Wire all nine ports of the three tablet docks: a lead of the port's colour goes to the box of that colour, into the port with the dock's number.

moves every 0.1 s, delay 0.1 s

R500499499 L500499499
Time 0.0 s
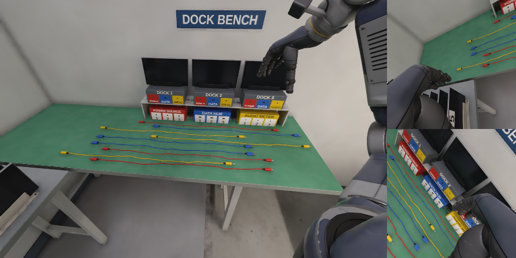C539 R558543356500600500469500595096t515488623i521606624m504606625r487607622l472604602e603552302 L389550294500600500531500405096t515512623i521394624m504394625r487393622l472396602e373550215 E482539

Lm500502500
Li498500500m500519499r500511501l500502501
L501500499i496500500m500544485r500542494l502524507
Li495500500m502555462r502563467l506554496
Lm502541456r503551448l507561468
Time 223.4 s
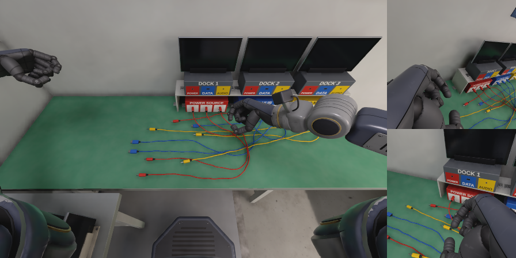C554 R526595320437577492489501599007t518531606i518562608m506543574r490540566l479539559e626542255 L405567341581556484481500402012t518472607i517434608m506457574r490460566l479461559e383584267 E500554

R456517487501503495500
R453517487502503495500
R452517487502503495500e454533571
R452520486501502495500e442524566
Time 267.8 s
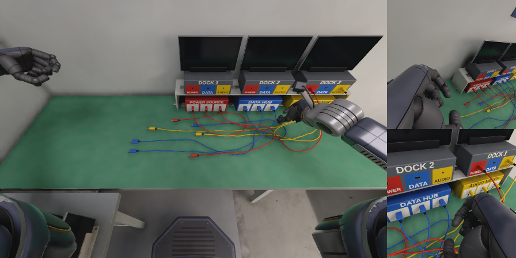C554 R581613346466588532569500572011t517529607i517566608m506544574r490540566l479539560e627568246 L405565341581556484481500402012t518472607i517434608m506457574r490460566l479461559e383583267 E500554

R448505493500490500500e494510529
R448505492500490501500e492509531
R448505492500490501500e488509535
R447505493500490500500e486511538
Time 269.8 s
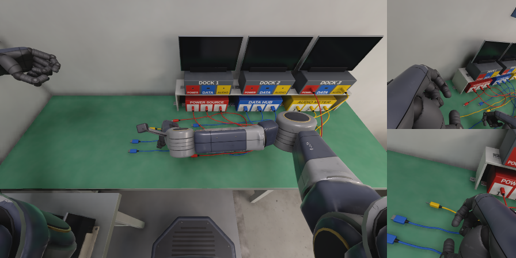C554 R468630331454589503507500600011t517529607i517566608m506544574r490540566l479539560e566586309 L405566341581556484481500402012t518472607i517434608m506457574r490460566l479461559e383583267 E500554

R463515495501496500500e465505499
R473511496501497501500e475503499
R484507497
R494503499
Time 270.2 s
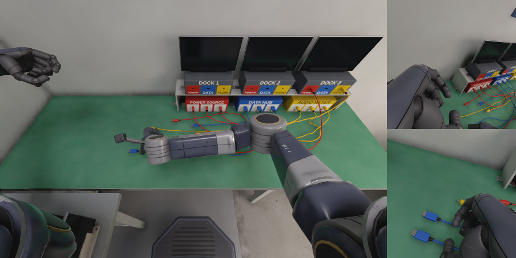C554 R448639328453588500500500600011t517529607i517566608m506544574r490540566l479539560e551589309 L405566341582556484481500402012t518472607i517434608m506457574r490460566l479461559e383584267 E500554

hold
hold
hold
R501499499
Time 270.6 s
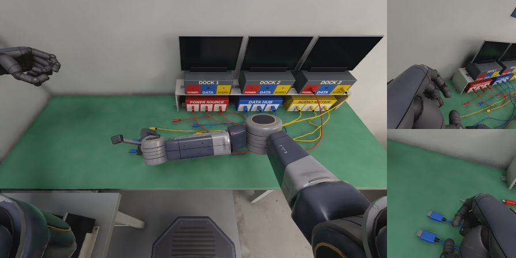C554 R446639328453588500500500600011t517529607i517566608m506544574r490540566l479539560e549589309 L405565341582556484481500402012t518472607i517434608m506457574r490460566l479461559e383583267 E500554

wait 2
R502499499
hold
R501499499
hold
R500500499
R498506499
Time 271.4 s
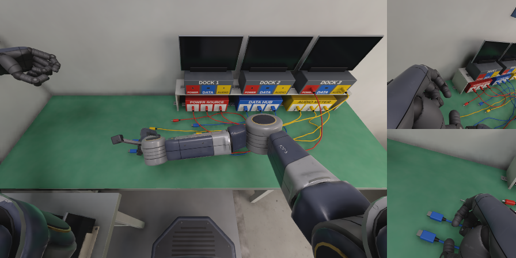C554 R447639328453588500500500600011t517529607i517566608m506544574r490540566l479539560e549589309 L405565341582556484481500402012t518472607i517434608m506457574r490460566l479461559e383583267 E500554

R495513499
R492519499500499500500
R492522499e490506495
R495518499
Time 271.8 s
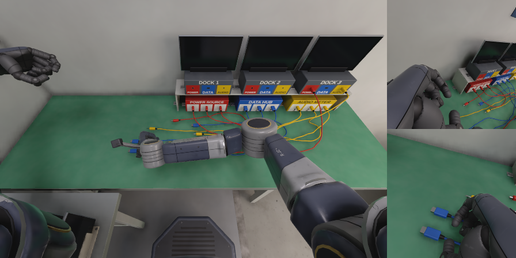C554 R444646328453588499499500600011t517529607i517566608m506544574r490540566l479539560e547591307 L405565341582556484481500402012t518472607i517434608m506457574r490460566l479461559e383583267 E500554

R497513499
R495507498
R492502499
R490499499
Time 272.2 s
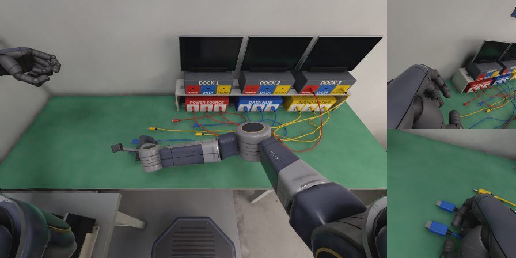C554 R441651328453588499499500600011t517529607i517566608m506544574r490540566l479539560e543594306 L405566341581556484481500402012t518472607i517434608m506457574r490460566l479461559e383584267 E500554

R490499499
Rt500499500
R499499500
hold
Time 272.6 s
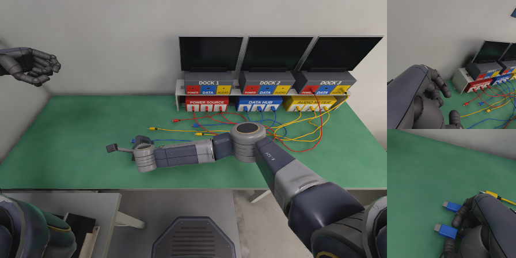C554 R438652328453588499499500600011t517529606i517566608m506544574r490540566l479539560e540594305 L405566341582556484481500402012t518472607i517434608m506457574r490460566l479461559e383584267 E500554

R501499499
hold
Rt500503500i500497500
R501500499t500505500i501495500
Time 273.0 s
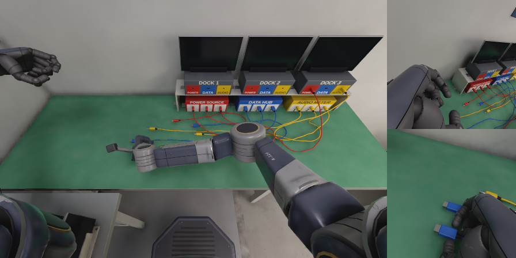C554 R438651328453588500499500600012t517528607i517566608m506544574r490540566l479539560e540594305 L405566341582556484481500402012t518472607i517434608m506457574r490460566l479461559e383584267 E500554

hold
R501500499i501495500
Rt500498499i500499499
Rt500501498i500496498m500500498r500501499l500500499
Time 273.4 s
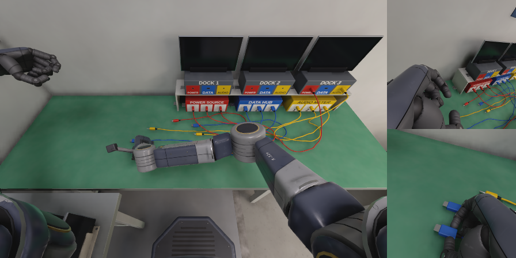C554 R438652328453588499499500600005t518532607i518561608m506544574r490540566l479539560e540594305 L405566341581556484481500402012t518472607i517434608m506457574r490460566l479461559e383584267 E500554

Rt500506497i501493496m500500497r500500497l500500497
Rm500500497
Rt500503499i500497499m500500497r500500497l501500497
R501498499t500501499i500498499m500500497r500500497l501501498
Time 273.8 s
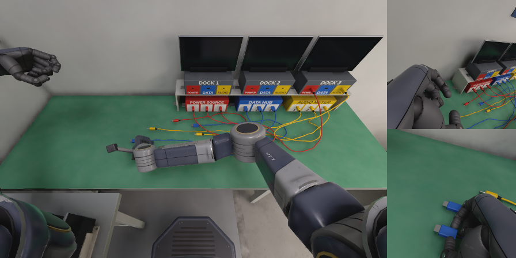C554 R438652328453588500499500600005t518532606i518560607m507544571r490540563l479539557e540594305 L405566341582556484481500402012t518472607i517434608m506457574r490460566l479461559e383584267 E500554

R502490500m500500497r500500497l501501498e500493504
R504479500500501500500m500500497r500500497l500500498e503489507
R516472502500503500500t500503499i501495498m500500497r500500497l500500498e514490508
R531471503500505500500e526493508
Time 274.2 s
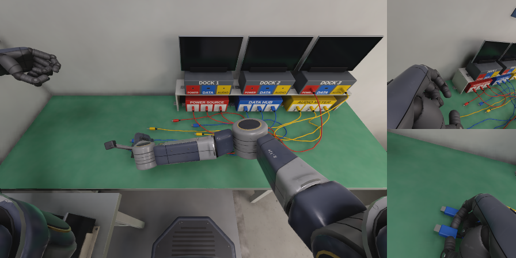C554 R439646328453588500500500600005t518532606i518561608m507544568r491540560l479540554e540591306 L405566341582556484481500402012t518472607i517434608m506457574r490460566l479461559e383583267 E500554

R543474505500506500500t500504499m500500497r499501498l500501498e535495506
R549478506500507500500t500505498i501494497e540496503
R551479507500508500500t500506498i501493497m500501498e541496501
R551480507500508500500t500507497i501492496m500501498r500501499l500501499e541495499
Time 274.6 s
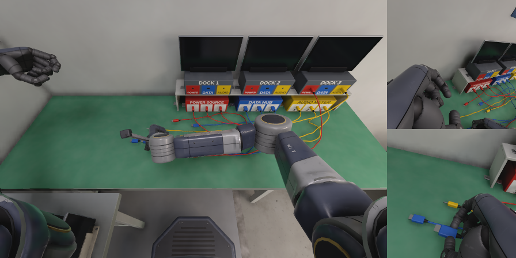C554 R458635331453588505510500599005t518532606i518560608m507544564r490541557l478541552e555589309 L405566341582556484481500402012t518472607i517434608m506457574r490460566l479461559e383584267 E500554

R551480507500508500500t501508497i502491496e541494496
R552480507500508499500t501509496i502490495r500502499e541493493
R552481506500508499500e540493491
R551481506500508500500e540493488
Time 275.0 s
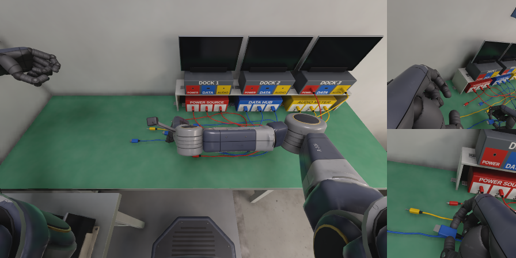C554 R480626334454588511522500597005t518532606i518560608m507545563r490542556l478542551e573586307 L405566341582556484481500402012t518472607i517434608m506457574r490460566l479461559e383584267 E500554

R551483507500509500500e540493485
R552485507500509500500e539493481
R553488507500509500500e539494477
R554490507500510500500t500506497i501493496r500501499e538494474
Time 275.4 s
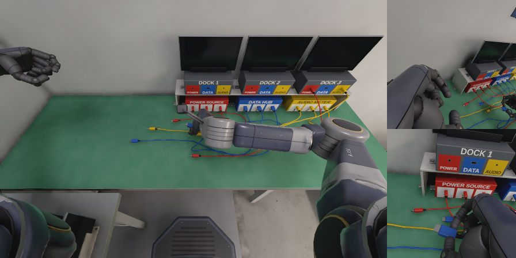C554 R500620337456588516534500594005t518532606i518560608m507545563r490543556l478542551e591583300 L405565341582556484481500402012t518472607i517434608m506457574r490460566l479461559e383583267 E500554

R554493507500511499500t500503499i501495498e535494473
R554495507500510499500e532493470
R554496507500510500500m500500501r500500501e531495466
R554496507500511500500t500503498e528495465
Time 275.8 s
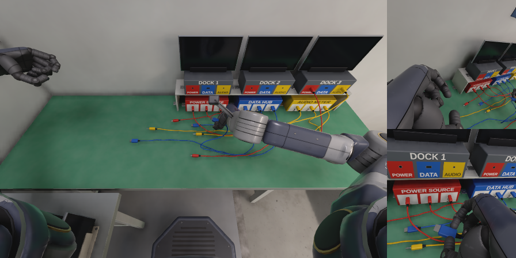C554 R523617341459588523548500588005t518532606i518560608m507545563r490543556l478542551e607581288 L405566341582556484481500402012t518472607i517434608m506457574r490460566l479461559e383583267 E500554

R554496507500511499500e524495466
R554496507500511499500e521493467
R554496507500511500500e518493467
R554496507500511500500e515494468
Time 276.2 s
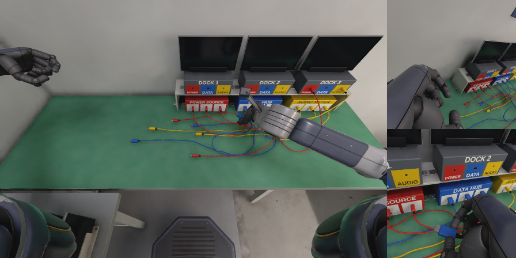C554 R550615345464589530563499578005t518532606i518560608m507545564r490543557l478542551e618578272 L405566341582556484481500402012t518472607i517434608m506457574r490460566l479461559e383583267 E500554

R554496508501510500500e512495469
R554496508501510500500e509495472
R554496507500511499500e507495477
R554496507500511499500e505495481
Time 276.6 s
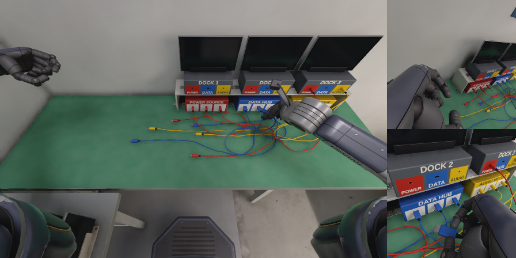C554 R574613349469588535574499567005t518532606i518560608m507545564r490543557l478542551e624576258 L405566341581556484481500402012t518472607i517434608m506457574r490460566l479461559e383584267 E500554

R553496507500511500500e505494483
R553496507500511500500e504495486
R553495507501511500500e502496490
R554495507501511499500e502495492
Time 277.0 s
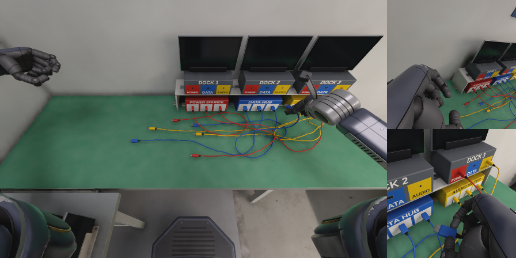C554 R598612353476588540585499553005t518532606i518560608m507545564r490543557l478542551e626573250 L405565341581556484481500402012t518472607i517434608m506457574r490460566l479461559e383583267 E500554

R553496507500510499500e501496497
R554496507500511500500e501496500
R553496508500511500500e501495503
R553496508500511499500e500496507
